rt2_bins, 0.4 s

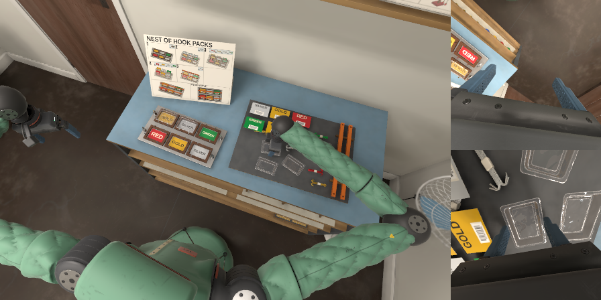R 654 -314 32, 0 0 -100, -100 5 0, 65. L 445 470 291, 0 0 -100, -34 94 0, 110. Base. Camera 214 -148 1000, 37 5 -93, 17 -99 2

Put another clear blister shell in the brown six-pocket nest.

0 129 139 162 128 127 127 111 128 128 128 128 128 128 0 128 128 128
